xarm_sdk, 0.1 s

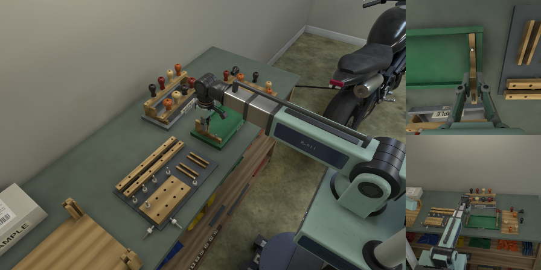R 657 -43 941, 0 0 -100, 0 100 0, 12. Base. Camera 210 593 1732, 40 -55 -74, -81 -58 -1
arm.set_servo_cartesian([656.7, -43.0, 941.4, -179.9, 0.1, -179.8])
arm.set_gripper_position(105)
base.move(0.0, 0.0, 0.0)

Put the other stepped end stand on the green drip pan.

arm.set_servo_cartesian([656.6, -43.3, 940.7, -179.9, 0.1, -179.8])
arm.set_gripper_position(251)
base.move(-0.3, 0.0, 0.0)
